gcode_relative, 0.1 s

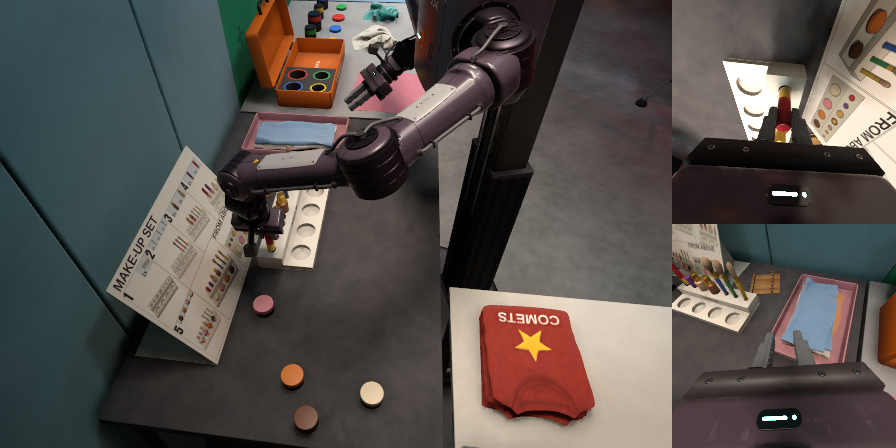R 258 -269 169, 81 14 -57, 17 -99 -1, 26. L 529 153 107, -10 -36 -93, 97 -26 0, 19. Base. Camera 442 918 963, -7 -67 -74, -99 14 -3

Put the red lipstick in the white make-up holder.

T2 G91 G1 X0.8 Y0.9 Z-0.1 A0.0 B0.0 C0.0 S16.7
